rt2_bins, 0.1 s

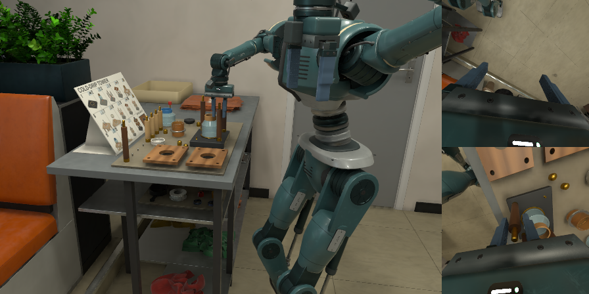R 254 -377 154, 1 1 -100, 90 -44 0, 31. L 290 420 413, 0 0 -100, 0 100 0, 110. Base. Camera 603 1025 534, -23 -91 -34, -97 24 2

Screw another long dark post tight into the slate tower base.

0 128 128 128 128 128 173 183 128 128 128 128 128 128 0 128 128 128
